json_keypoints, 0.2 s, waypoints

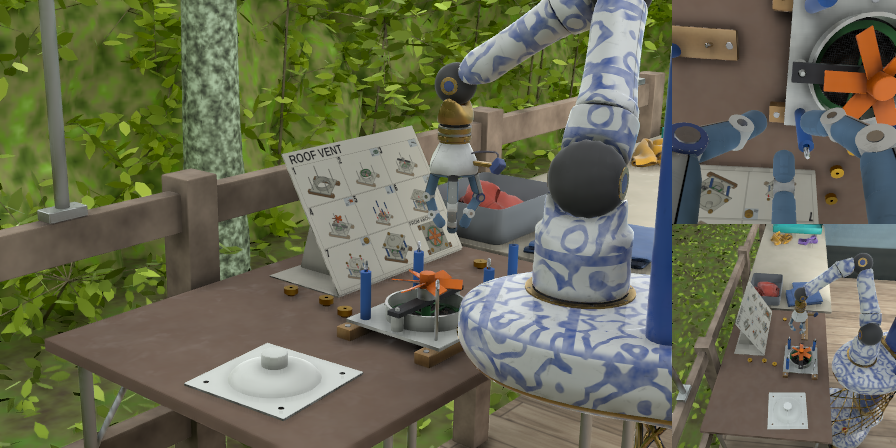R 308 -293 175, -1 1 -100, 77 64 0, 31, tips 0 -24 147, 20 12 147, -21 12 147. Base. Camera -9 1420 665, 29 -92 -27, -95 -30 0
{"arm": {"points": [309.1, -293.8, 295.2, 288.4, -309.4, 175.3, 327.6, -276.8, 175.1], "thumb": [0.0, -23.6, 146.8], "index": [20.1, 11.5, 146.8], "middle": [-20.5, 11.8, 146.9]}, "base": [0.0, 0.0, 0.000]}

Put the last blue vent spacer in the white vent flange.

{"arm": {"points": [308.9, -293.5, 295.3, 288.2, -309.2, 175.4, 327.5, -276.5, 175.2], "thumb": [0.0, -23.7, 146.8], "index": [20.2, 11.7, 146.7], "middle": [-20.9, 11.5, 146.9]}, "base": [-25.7, -24.0, 0.000]}
